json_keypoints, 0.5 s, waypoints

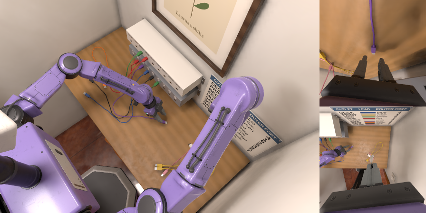R 595 -234 543, 4 1 -100, 19 -98 0, 4. L 588 34 68, 20 -45 -87, 91 42 0, 34. Base. Camera 290 -302 1220, 26 31 -91, 78 -63 1
{"right": {"points": [590.5, -235.0, 663.3, 592.9, -222.5, 543.3, 597.4, -245.7, 543.3]}, "left": {"points": [563.6, 88.5, 172.0, 612.4, 45.6, 67.6, 563.6, 23.3, 67.8]}, "base": [0.0, 0.0, 0.000]}

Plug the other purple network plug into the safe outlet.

{"right": {"points": [589.8, -234.6, 663.8, 592.5, -224.0, 543.8, 596.3, -243.6, 543.9]}, "left": {"points": [555.8, 79.4, 120.5, 611.1, 44.0, 16.5, 565.9, 14.4, 16.6]}, "base": [-0.1, 0.0, 0.000]}
